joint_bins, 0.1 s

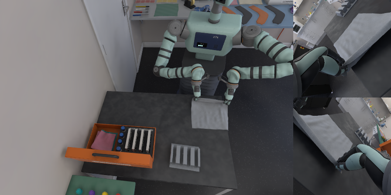R joints 47 21 -53 119 64 -126 104, 402 0 52, -8 -2 -100, 97 24 -8, 0, tips 13 34 106, 19 42 105, 5 40 107. L joints 82 67 -101 140 60 -92 141, 374 187 47, -8 -2 -100, -99 -14 8, 0, tips 12 -36 103, 17 -47 105, 3 -45 104. Torso joints 244. Base. Camera 1122 -37 1010, -54 -25 -80, -31 95 -8

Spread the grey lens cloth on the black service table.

131 128 131 128 131 127 126 0 128 128 128 128 128 128 128 128 128 131 130 130 129 132 127 127 0 128 128 128 128 128 128 128 128 128 128 128 128 128
